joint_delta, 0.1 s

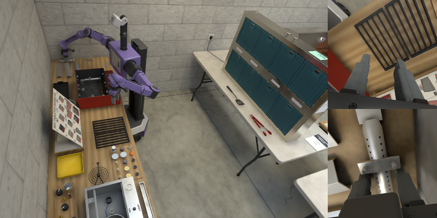R joints 108 66 20 53 -28 -65 1, 433 -679 15, 0 0 -100, -26 -97 0, 42. L joints 128 100 81 118 -7 -164 40, 340 460 316, 0 0 -100, 82 57 0, 40. Torso joints 694. Base. Camera 798 1571 1444, -47 -54 -70, -83 54 14

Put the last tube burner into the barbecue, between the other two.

R500500500500500500500468 B500500500
